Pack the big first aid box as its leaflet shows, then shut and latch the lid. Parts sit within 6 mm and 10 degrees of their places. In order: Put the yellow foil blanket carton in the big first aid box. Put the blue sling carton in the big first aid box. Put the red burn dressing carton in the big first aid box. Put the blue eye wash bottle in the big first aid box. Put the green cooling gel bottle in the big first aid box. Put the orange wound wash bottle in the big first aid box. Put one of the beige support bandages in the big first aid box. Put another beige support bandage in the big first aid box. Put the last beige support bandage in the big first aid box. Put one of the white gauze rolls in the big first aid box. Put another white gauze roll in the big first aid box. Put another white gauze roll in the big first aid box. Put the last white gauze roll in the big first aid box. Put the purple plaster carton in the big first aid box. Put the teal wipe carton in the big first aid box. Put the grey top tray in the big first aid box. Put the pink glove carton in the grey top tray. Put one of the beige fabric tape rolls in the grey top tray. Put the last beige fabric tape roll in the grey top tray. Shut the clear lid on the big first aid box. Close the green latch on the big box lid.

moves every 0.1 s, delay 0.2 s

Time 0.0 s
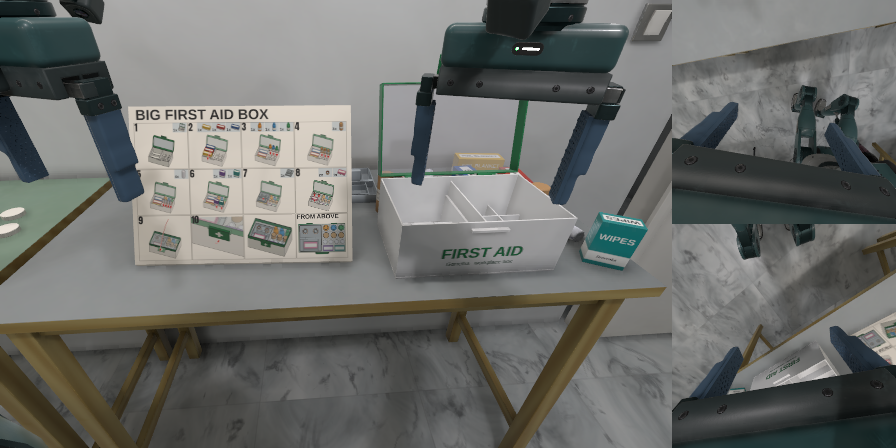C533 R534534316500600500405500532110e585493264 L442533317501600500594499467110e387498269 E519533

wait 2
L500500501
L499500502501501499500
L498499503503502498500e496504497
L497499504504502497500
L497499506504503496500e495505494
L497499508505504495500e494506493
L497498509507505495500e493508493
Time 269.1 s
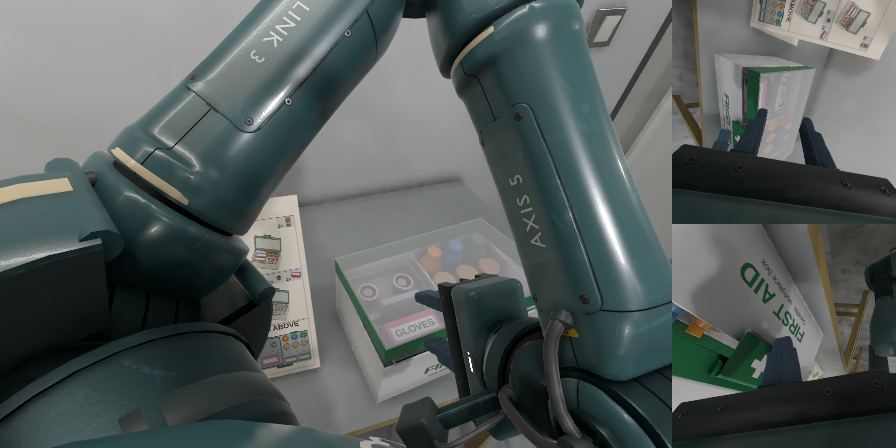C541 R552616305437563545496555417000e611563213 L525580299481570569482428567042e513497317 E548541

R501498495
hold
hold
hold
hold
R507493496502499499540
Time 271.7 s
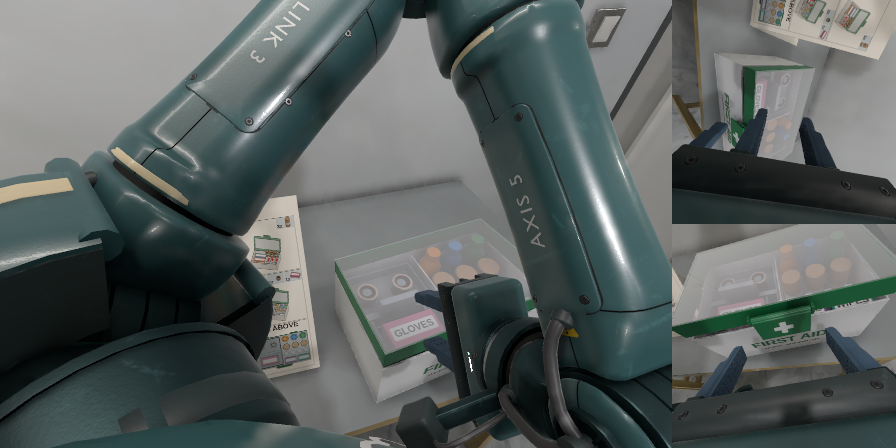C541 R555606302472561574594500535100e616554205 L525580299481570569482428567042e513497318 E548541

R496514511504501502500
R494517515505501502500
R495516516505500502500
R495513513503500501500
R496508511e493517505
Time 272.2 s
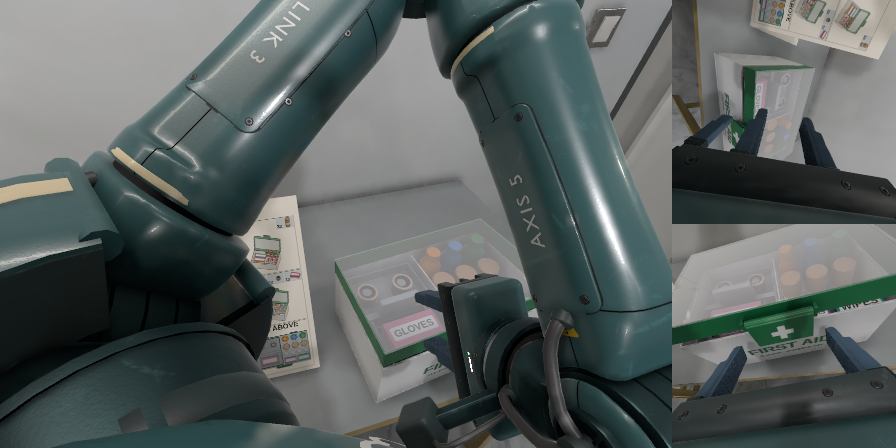C541 R553611307472557577594500534100e613562206 L525580299481570569482428567042e513497318 E548541

R498504506e495511503
R499502502e498505500
Re500501499
hold
R500500500500500500495
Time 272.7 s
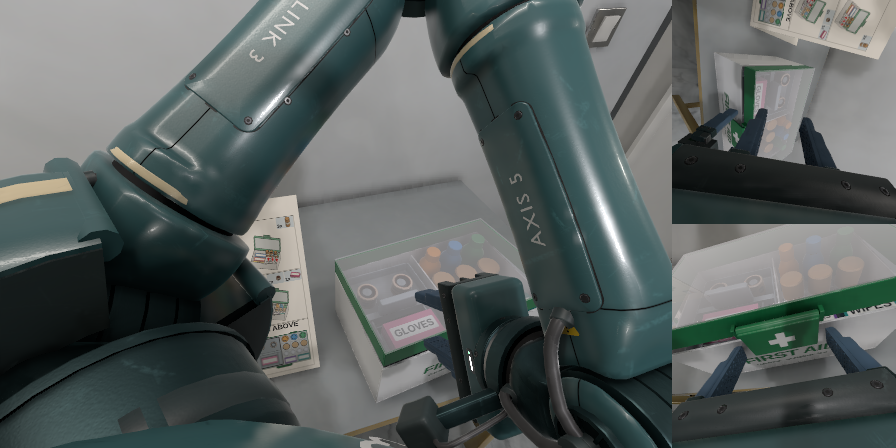C541 R552614311472555578594500534100e610568208 L525580299481570569482428567042e513497318 E548541

hold
R501500500500500500495
R500500500500500500495
R500500500500500500495
R500500500500500500495
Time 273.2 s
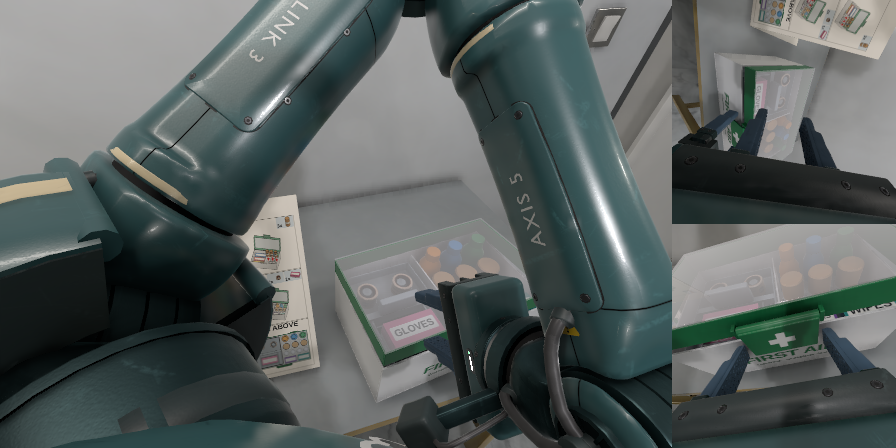C541 R552614311472555578594500534090e610569208 L525580299481570569482428567042e513497318 E548541

R500500500500500500495
R500500500500500500495
R500500500500500500495
R500500500500500500495
hold
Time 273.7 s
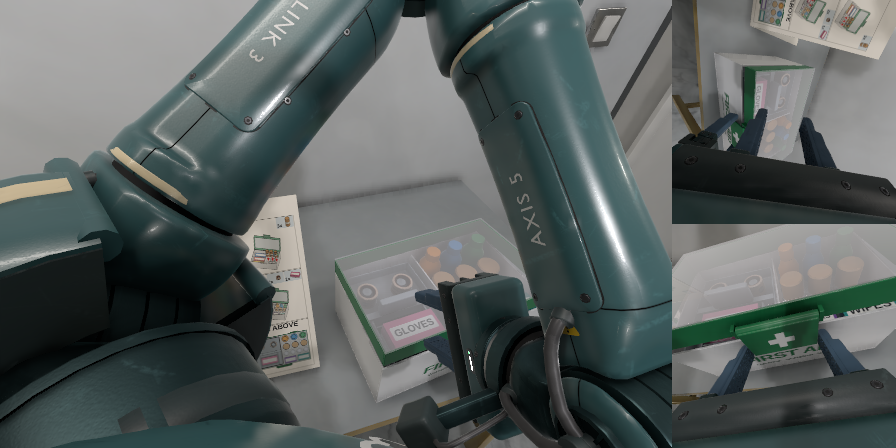C541 R552614311472555578594500534079e610569208 L525580299481570569482428567042e513497318 E548541

hold
R500500499500500500495
R500500499498500499500
R501500498495500498500
R501500498494500498500
R501500498494500498500
R501499498494500498500e502483510
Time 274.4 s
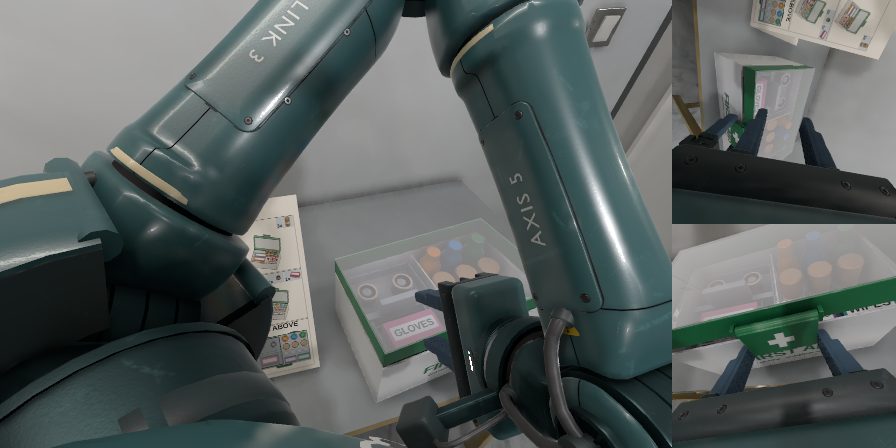C541 R552614311473559576594500534078e611567209 L525580299481570569482428567042e513497318 E548541

R501499497493500497500
R502499497493500497500
R502500497493500497500
R502499498494500498500
R502498498494500498500
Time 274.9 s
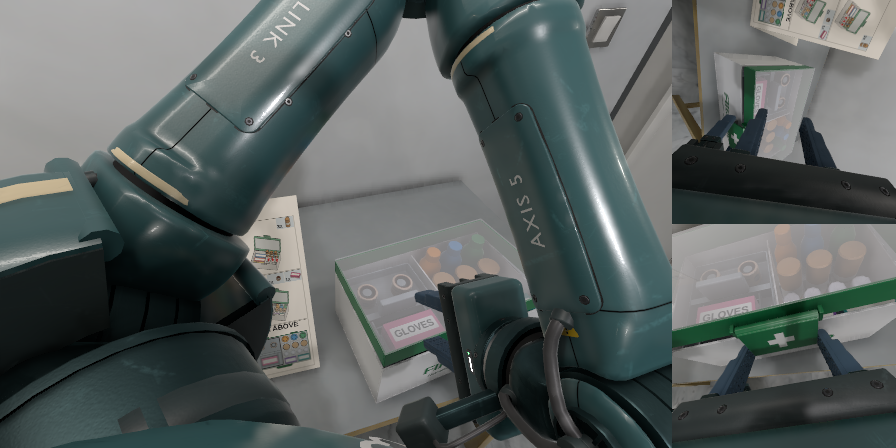C541 R552614309475568568594500534078e612559214 L525580299481570569482428567042e513497318 E548541

R502498498494501498500
R501499498494501498500
R502499498495501498500
R501499499495501498500
R501499499
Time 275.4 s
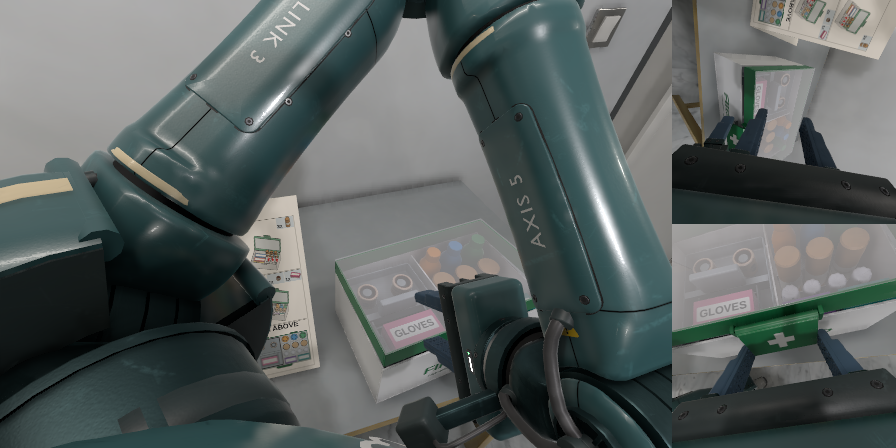C541 R553614308478577560594500535078e611552219 L525580299481570569482428567042e513497318 E548541

R501499500
hold
hold
R501504501502501501500
R500508501505501502500e501511494
R500509502506501502500 L500500500
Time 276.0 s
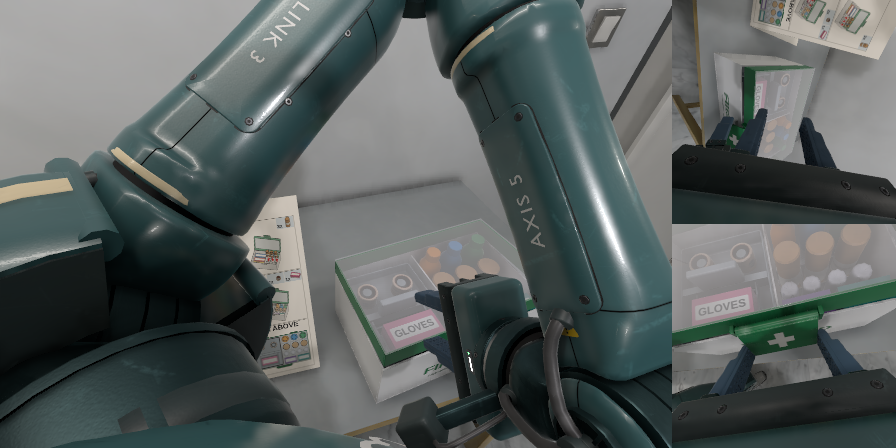C541 R553613308479579558594500535078e611550221 L525580299481570569482428567042e513497318 E548541

R500506502506501502500
R500503502507500503500
R499503502508500503500
R499503502509500503500
R499503502509500503500
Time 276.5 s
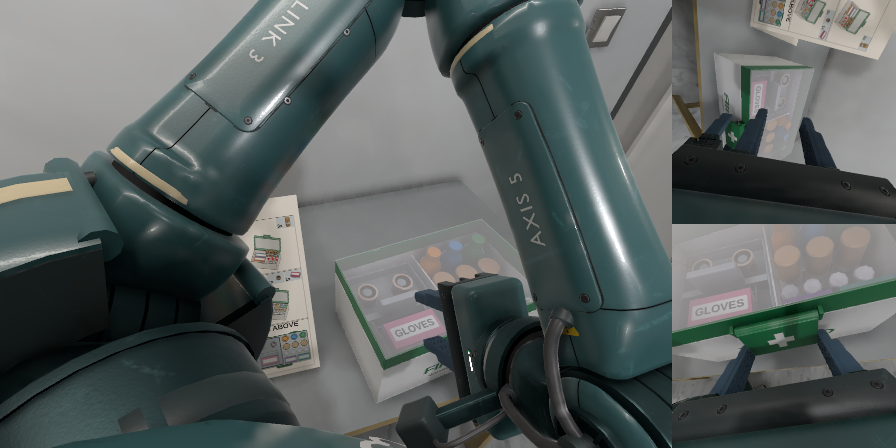C541 R553616309476570567594500534078e612557217 L525580299481570569482428567042e513497318 E548541

R499503502509500503500
R498502502508500503500
R498502502508500503500
R498502502507500503500
R498502502507500502500
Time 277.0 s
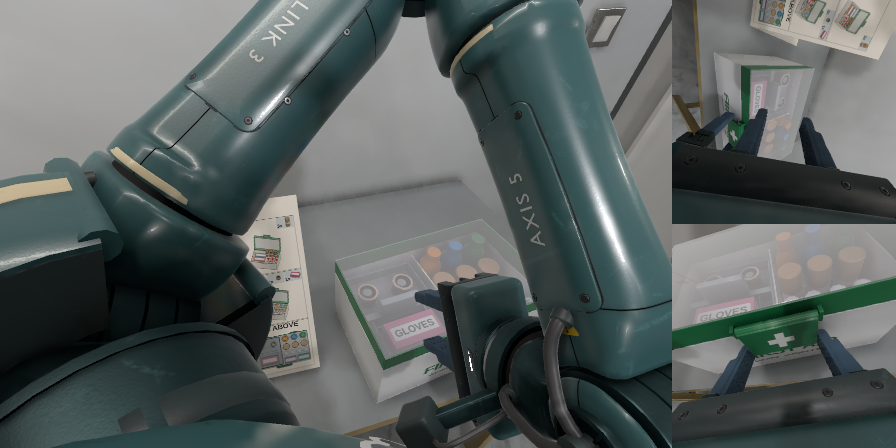C541 R552617311472557578594500534078e610568209 L525580299481570569482428567042e513497318 E548541

R498502501506500502500e493519489
hold
hold
hold
R498503501500500500522
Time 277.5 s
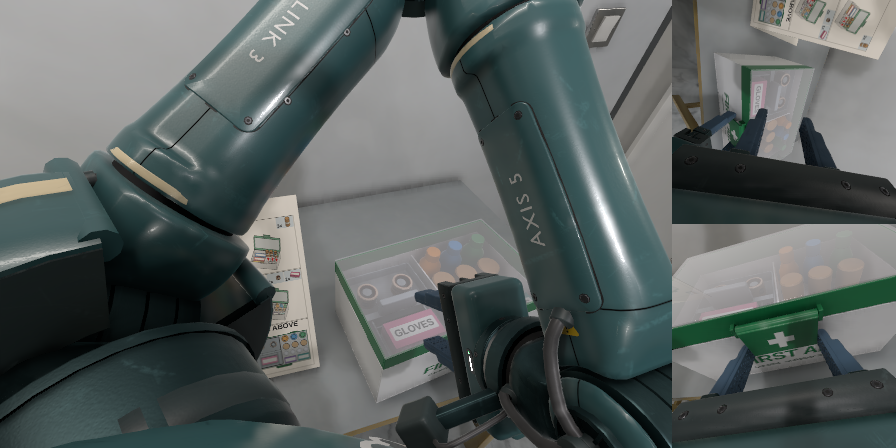C541 R552616311470547583594500534078e608576204 L525580299481570569482428567042e513497318 E548541

hold
hold
hold
R499499500
hold
R502496495e500504491
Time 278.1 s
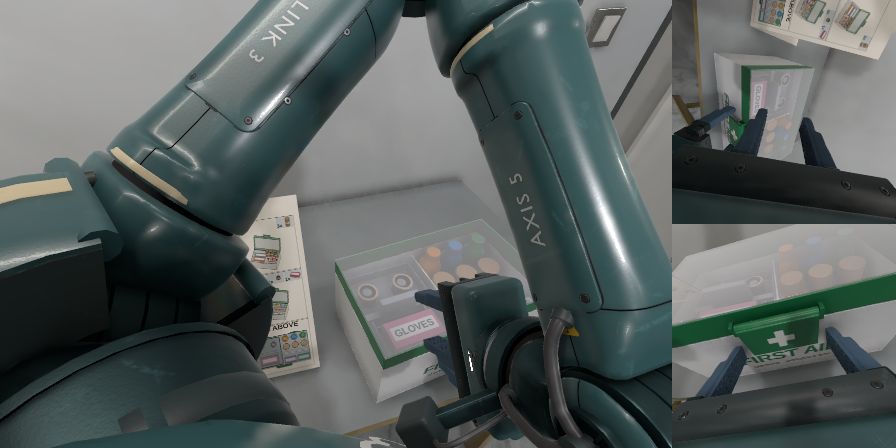C541 R552617312470547583594500534100e608576204 L525580299481570569482428567042e513497318 E548541

R506491485e501505479
R513485479e505499472
R521480480e511485473
R530475486e517469479
R540471491e520454484
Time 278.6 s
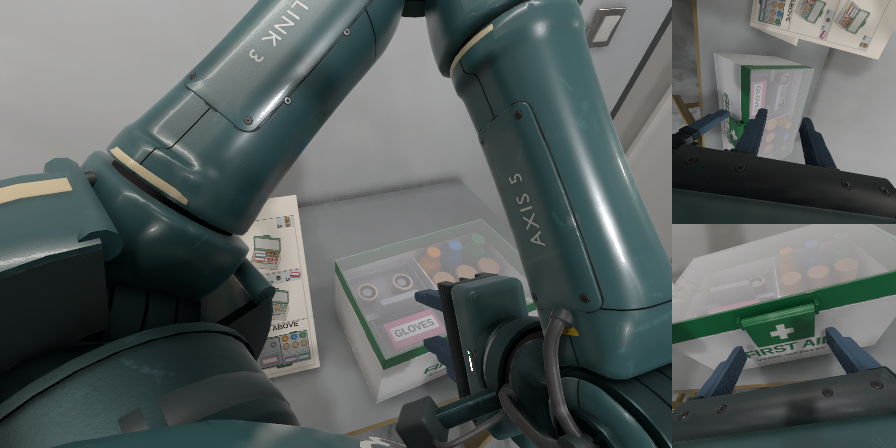C541 R554614306470548583594500534100e609577197 L525580299481570569482428567042e513497318 E548541

R541472495e518449489
R534477497500501500500e513454492
R522485499e507470496
R510493500
R502499500
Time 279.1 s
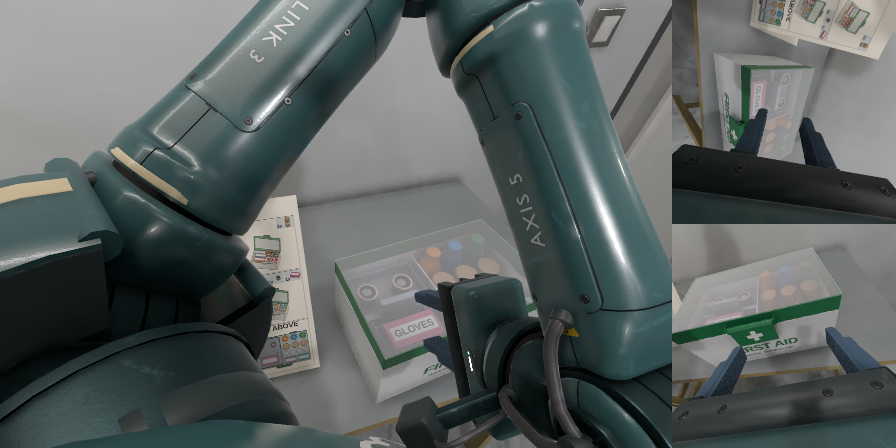C541 R572601301470547583594500534100e617556189 L525580299481570569482428567042e513497318 E548541

hold
hold
hold
hold
hold
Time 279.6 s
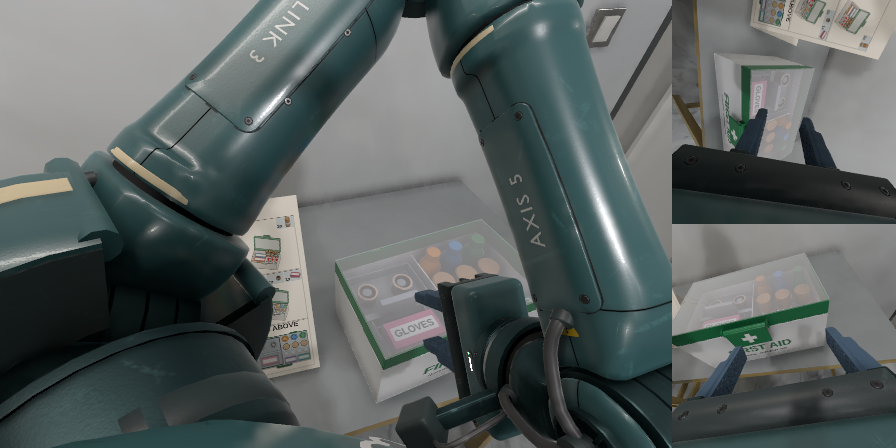C541 R574599301470548583594500534100e618553188 L525580299481570569482428567042e513497318 E548541

hold
hold
hold
hold
hold
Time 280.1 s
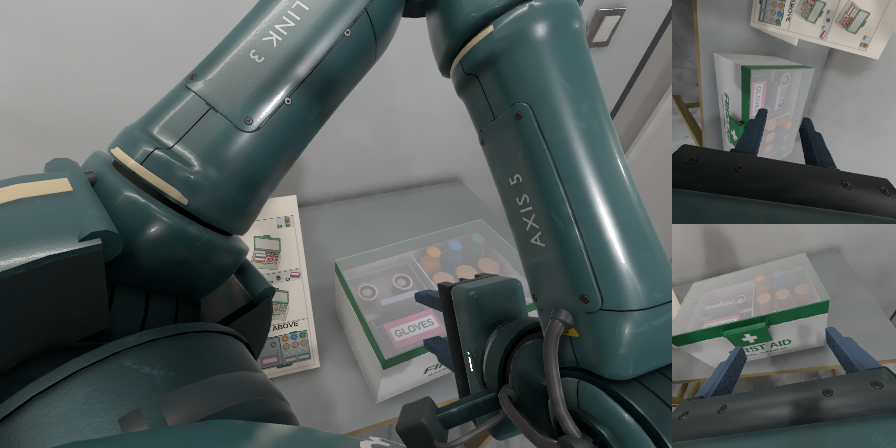C541 R574599301470547583594500534100e618553188 L525580299481570569482428567042e513497318 E548541

done
